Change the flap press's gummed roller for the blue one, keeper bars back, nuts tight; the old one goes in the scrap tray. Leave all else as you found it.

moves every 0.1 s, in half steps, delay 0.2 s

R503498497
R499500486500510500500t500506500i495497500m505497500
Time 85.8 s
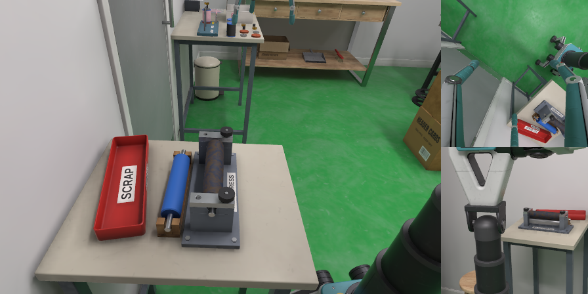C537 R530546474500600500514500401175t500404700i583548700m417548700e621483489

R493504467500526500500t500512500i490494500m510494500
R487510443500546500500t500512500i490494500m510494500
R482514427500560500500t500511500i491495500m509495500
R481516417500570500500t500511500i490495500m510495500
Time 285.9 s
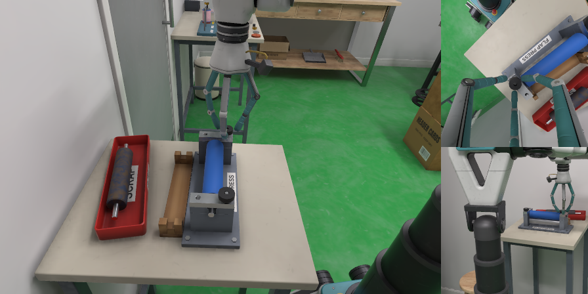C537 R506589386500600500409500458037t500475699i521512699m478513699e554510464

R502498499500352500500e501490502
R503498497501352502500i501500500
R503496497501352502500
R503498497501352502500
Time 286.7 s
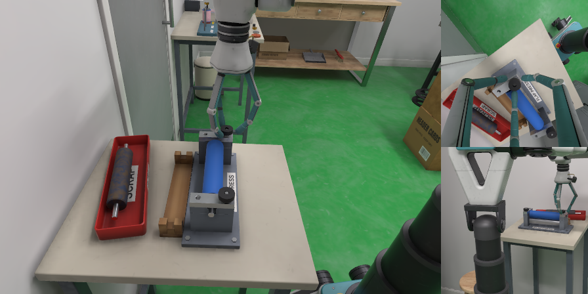C537 R507589386500600500551500414038t500475699i522512699m478513699e554507464

R503498497501352502500
R503498497501352502500e500492500
R503498497500352500500
R503496497500352500500
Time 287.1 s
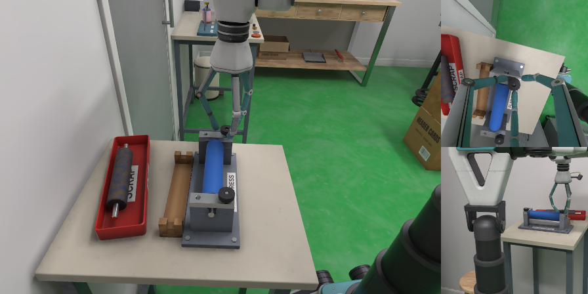C537 R507589386500600500598500480038t500475699i522512699m478513699e554506464

R502496499500358500500
R502498499501398502500
R502498499501442502500
hold
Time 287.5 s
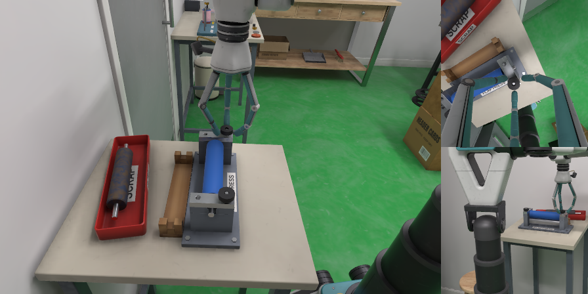C537 R507588386500600500581500559038t500475699i522512699m478513699e553505464

hold
hold
hold
R503498497500504500500t500504500i496498500m503498500e501494502
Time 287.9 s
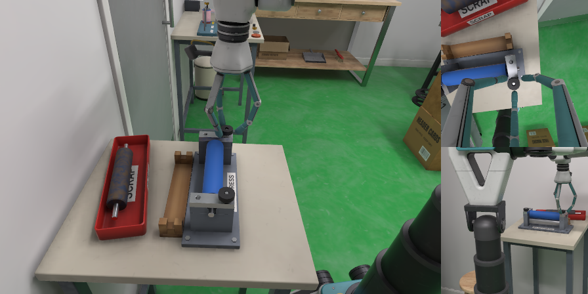C537 R506589386500600500564500577038t500475699i522512699m478513699e553505464

R503498497500508500500
R503498497500510500500t500504500m503498500
R503496497500510500500t500504500i496498500m503498500
R503498497500510500500t500504500m503498500
R502498499500518500500t500499500i496498500m503498500
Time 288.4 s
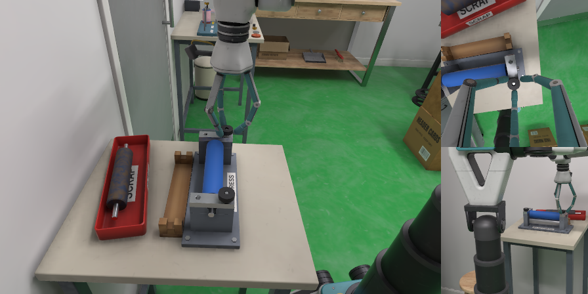C537 R507589386500600500566500575030t500478699i519510699m481511699e553504464

R502498499500554500500i500501500m503498500
R502498499500596500500m499500500
R503498497500628500500t500512497i487493496m512493496
R502498499500642500500t500522492i475485489m524485489e504506502
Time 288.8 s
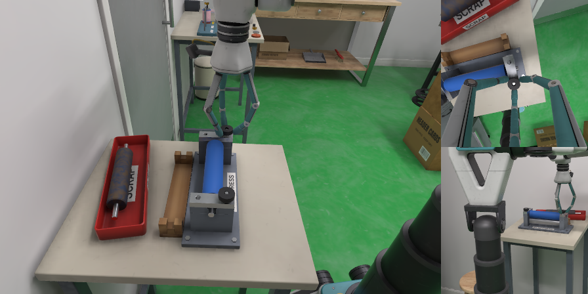C537 R507589386500600500574500567027t500478699i517509699m484510699e553504464

R502498499500646500500t500525491i471483487m529481486
R502496499500648500500t500521493i477486490m524483489
R502496499500650500500
R502496499500650500500t500521493i476484489m526481488e504506502
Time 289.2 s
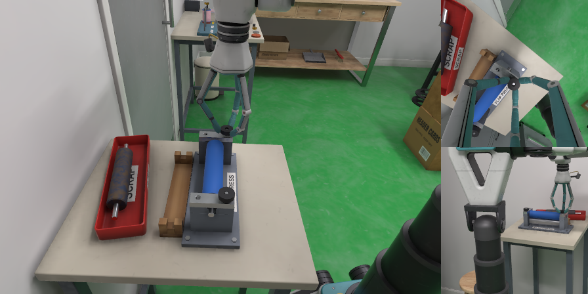C537 R507589386500600500600500499022t500482698i513509698m486511699e553505464

R502496499500648500500t500524491i472482486m529479485
R502496499500648500500t500527490i468479484m532476483
R503496500500648500500t500528489i467478482m534475481e504506502
R501496502500648500500
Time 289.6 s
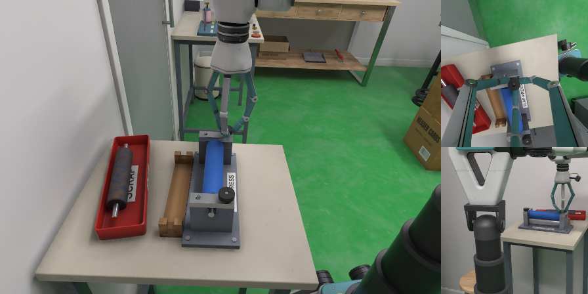C537 R507589386500600500566500425022t500482698i513509698m486511699e553507464

R501496502500648500500
R501496502500648500500e505506503
R501496502500650500500
R501496502500650500500
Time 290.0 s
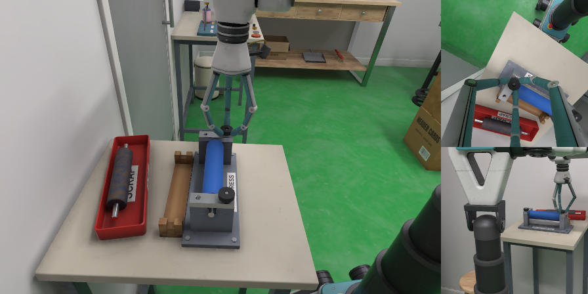C537 R507589386500600500489500401021t500482698i513509698m486511698e554508464

R504496502500650500500m532474482
R504496502500648500500e505506503
R504496502500648500500
R504496502500648500500
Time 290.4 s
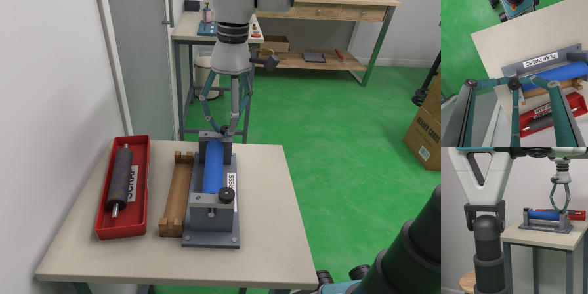C537 R506589386500600500419500442021t500482698i513509698m487511698e554510464

R504496502500648500500e504506502
R504496502499648498500
R506496501499648498500
R506496501499648498500i466479482m531474482
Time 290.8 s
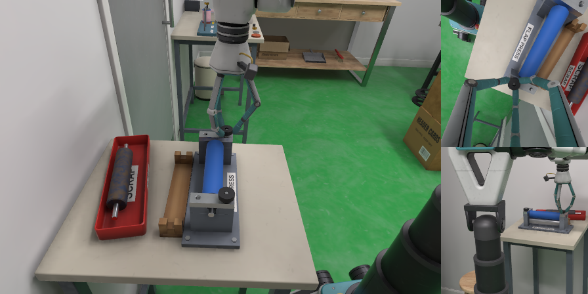C537 R506589386499600500402499521021t500482698i514509698m487511698e555511464

R506496501502648499500e503504503
R504496499502642499500
R506496498500602500500
R506496498500558500500
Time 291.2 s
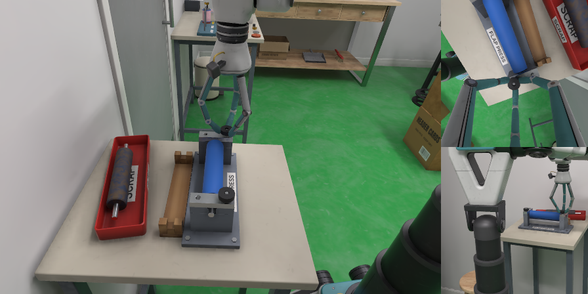C537 R506589386500600500450500587021t500481698i513509698m487510698e555513464

hold
Ri466480482m531473482
hold
hold
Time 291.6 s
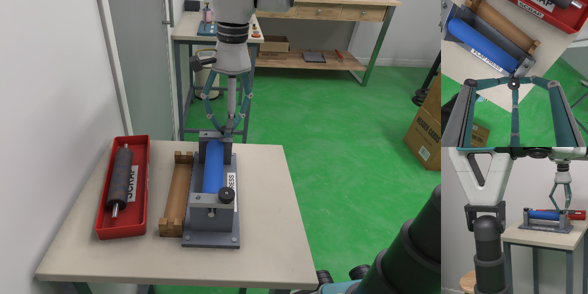C537 R506589386500600500493500600021t500481698i513509698m487510698e555513464

R506496498500496500500t500515496i482489493m516486493
R506496498500492500500t500501500i500499500m501500500
R506496498500488500500t500499500i501500500m500501500
R506498498500480500500t500499500i501501500m499501500
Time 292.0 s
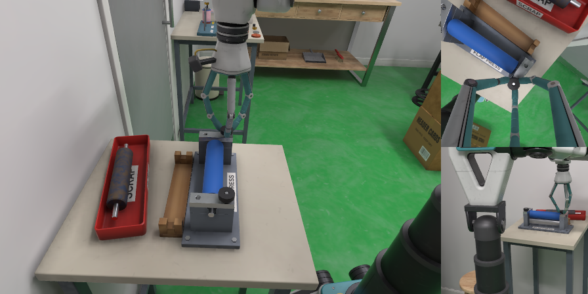C537 R506589386500600500493500600021t500481698i513509698m486510699e555513464

R503498497500446500500t500498499i501500499m499501499
R503498497500404500500t500498500i501500500m498501500
R502498499500372500500t500497500i502500500m498501500
R503498497500356500500t500499500m498501500e500484503
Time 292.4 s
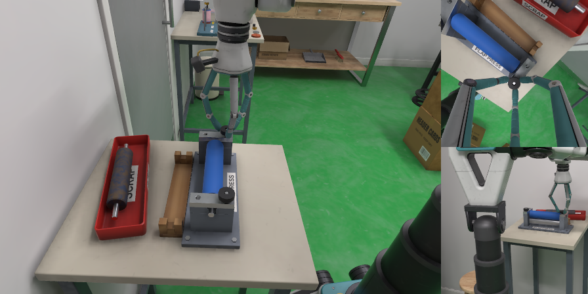C537 R507589386500600500482500598027t500479698i516511699m485511699e555513464

R503498497501352502500t500501500i501499499
R502496499501352502500i500500499
R502498499501352502500
R502496499500352500500i499499500
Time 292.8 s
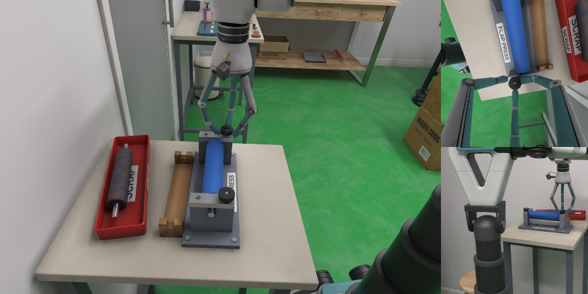C537 R507589386500600500420500559031t500477698i518512699m482512699e555511464

R502498499500352500500
R503496497500352500500e500484503
R503498497501352502500
R503496497501352502500i499499500
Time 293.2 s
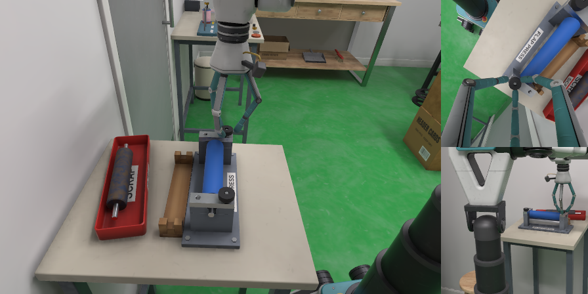C537 R507589386500600499402500480030t500478698i518512699m482512698e554511464

R503498497501352502500
R502498499500352500500t500499500i502501500m498501500
R502498499502352499500
R502498499501352502500i502501500e501490502
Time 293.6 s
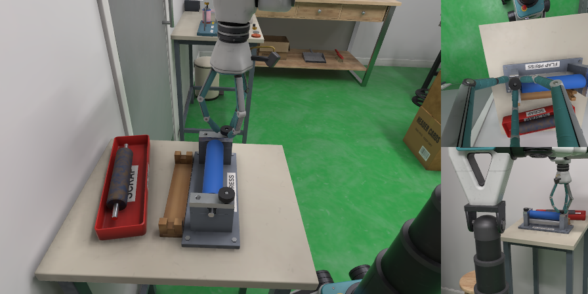C537 R507589386500600500449499414030t500478698i518512699m482512699e554509464

R503498497501352502500t500498501i502501501m498500501
R503496497501352502500
R503496497500352500500m498499501
R503498497500350500500t500499500i501500500e501486504
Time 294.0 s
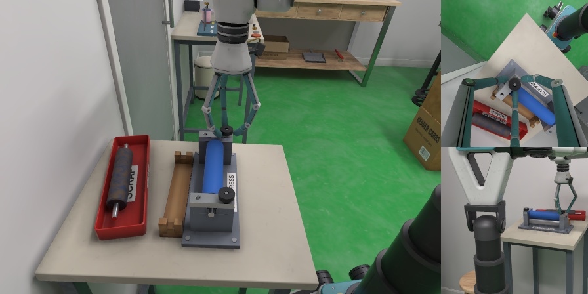C537 R507589386500600500529500404034t500477699i520513699m480513699e554507464

R502498499500352500500
R502498499501352502500
R502498499501352502500
R502496499501352502500
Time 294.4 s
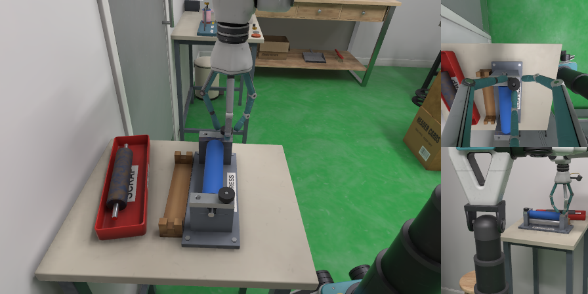C537 R507589386500600500591500458037t500475699i521513700m478513700e553506464

R502496499500352500500
R503498497500358500500e501490502
R503498497500398500500
R503498497500442500500
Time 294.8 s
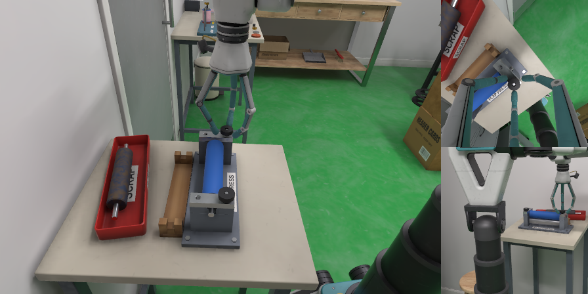C537 R506589386500600500592500539038t500475699i522513700m478513700e553505464

hold
hold
hold
hold
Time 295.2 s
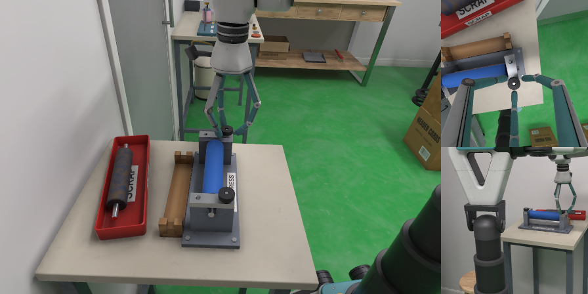C537 R507589386500600500566500575038t500475699i522513700m478513700e553504464

R502498499501504502500t500504500i496497500m505497500
R502498499501508502500
R502498499500510500500t500504500i496497500m505497500
R503498497500510500500t500504500i496497500m505497500
R503498497500510500500t500504500i496498500m501500500
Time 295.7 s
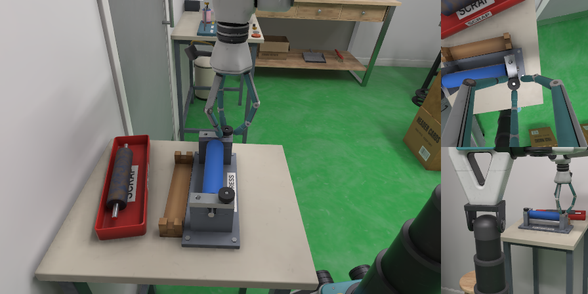C537 R506589386500600500567500574030t500478699i519511700m482510700e553504464

R502498499500518500500t500499500i496498500
R502498499500554500500t500505498i493496497m508495497
R502498499500596500500t500516494i480489492m522486491
R503498497500628500500t500523492i474486488m529482487
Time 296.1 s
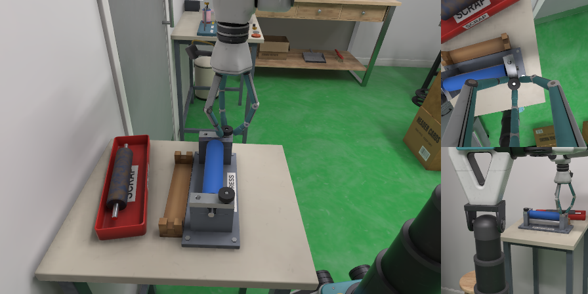C537 R507589386500600500571500570026t500479700i516509700m483511700e553504464

R502496499500642500500e504506502
R502496499500646500500t500521493m526481488
R502496499500648500500
R502496499500650500500t500522493i473484488m527479487e504506502
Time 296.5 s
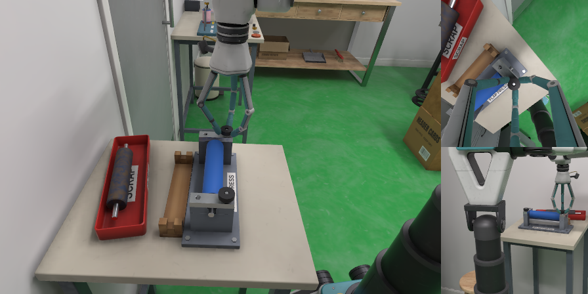C537 R507589386500600500599500517022t500481698i514508699m486511699e553506464

R502496499500650500500t500524491i470482485m531477484
R502496499500648500500t500527490i467480483m534475482
R503496500500648500500t500529489i465479481m536474480
R501496502500648500500e505506503
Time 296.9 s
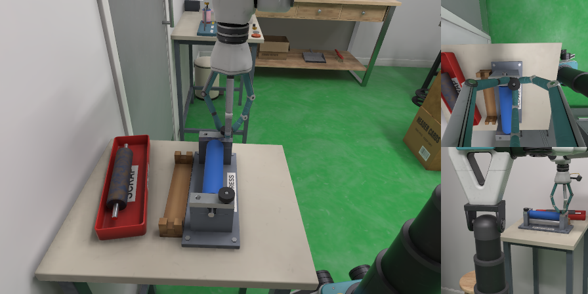C537 R507589386500600500579499438022t500482698i514509699m485511699e553507464

R501496502500648500500t500528489m535473480
R501494502502648499500
R501494502502648499500e503502503
R501496502502650499500
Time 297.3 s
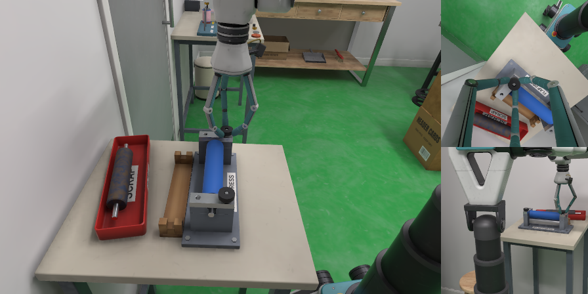C537 R507589386500600499507499400022t500482698i513509699m486511699e554508464

R503494500500650500500
R504494502500650500500
R504494502500648500500
R504494502500648500500e505504503
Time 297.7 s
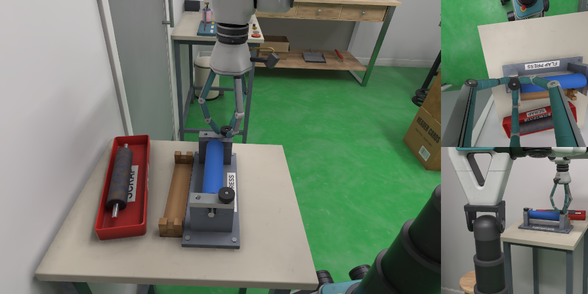C537 R506589386500600500431500428022t500482698i514509699m486511699e554509464

R504494502500648500500
R504494502500648500500i465477481m534472480
R504494502500648500500
R506494501500648500500e504506502
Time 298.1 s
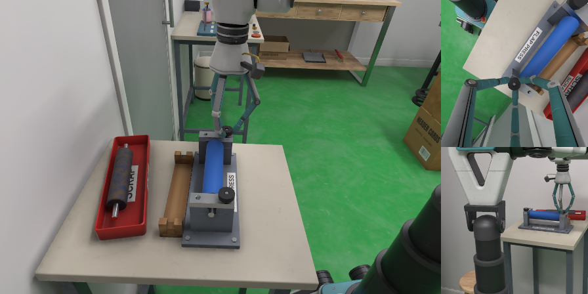C537 R506589386500600500400500503022t500482698i514509699m486510699e554511464

R504494499500648500500
R504494499499648498500
R504494499499642498500i464479481m532472481
R504494499500602500500
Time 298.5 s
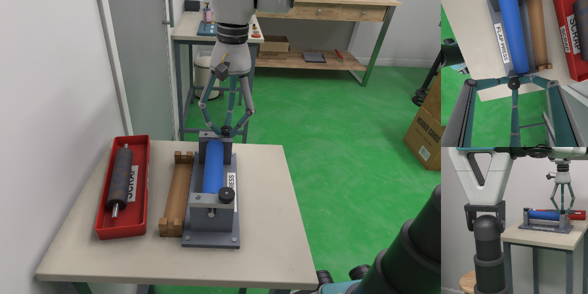C537 R506589386499600500435500576021t500481698i514508699m486510699e555512464

R506494498500558500500t500526491i469482485m529475484
R505494496t500528490i468480483m532474482
Rt500529489i466479482m534474481
Rt500530489
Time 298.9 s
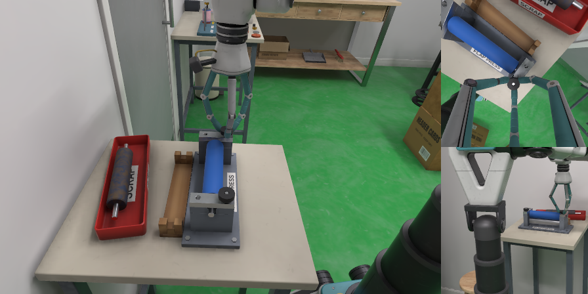C537 R506589386500600500493500600021t500481698i513508699m485508699e555514464

hold
R505494496500496500500t500515495i482489492m518486492
R505494496500494500500t500499500i500499500m500499500
R506494495500490500500i501500500m499500500
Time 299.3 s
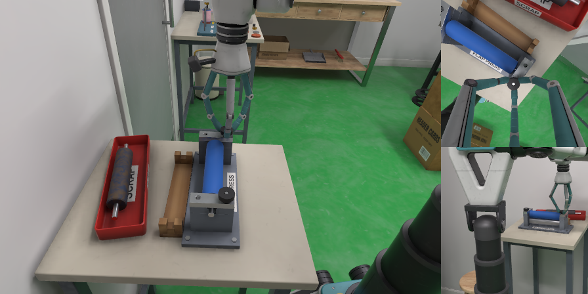C537 R506589386500600500496500600021t500481698i513508699m485508699e555514464

R506494495500488500500t500499500i501501500m499501500
R506496495500466500500t500498500i501500500m499501500e500490503
R503496495500424500500t500497500i501500500m498501500e500488503
R502496496500386500500i502500499m497501500
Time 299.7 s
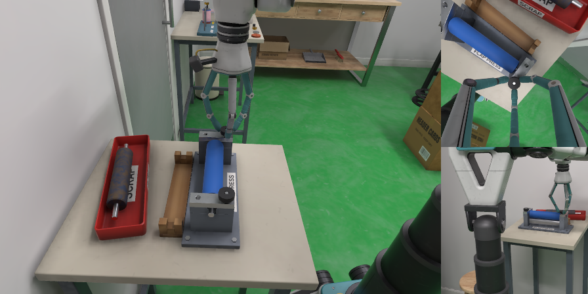C537 R507589386500600500491500600027t500479699i517510700m483510700e555514464

R503498497501362502500t500500499
R503498497501354502500t500501500
R502498499501352502500e501488504
R502498499500352500500i499500500
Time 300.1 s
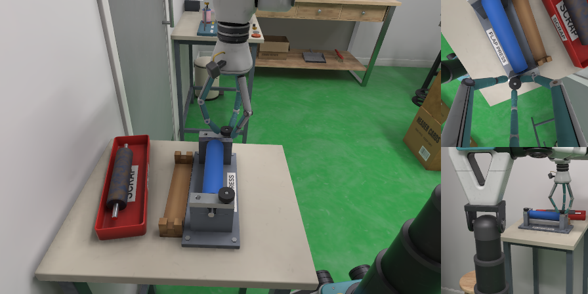C537 R507589386500600500436500576032t500477698i519511699m481511700e554512464

R502498499502352499500
R502496499500352500500i502501500m498502500
R502496499500352500500t500499501i503502501e501486504
R503496497500352500500t500498501
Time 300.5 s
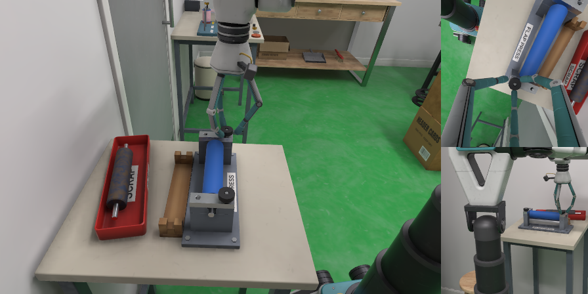C537 R507589386500600500400500504031t500477699i518511699m480511700e554511464

R504498499501352502500
R504498499501352502500i501500500
R503498500500352500500i501500500
R502496499500352500500e501490502
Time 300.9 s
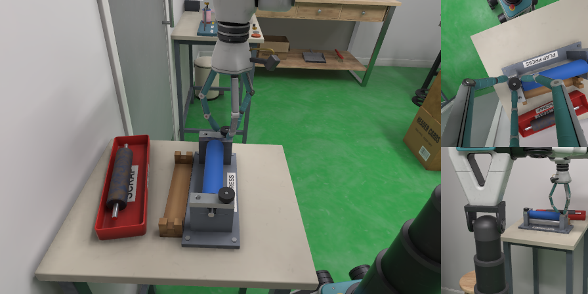C537 R507589386500600500430500428036t500475700i521512700m478513700e554509464

R502496499500352500500
R502498496501352502500
R503498497501352502500e500486503
R503498497501352502500
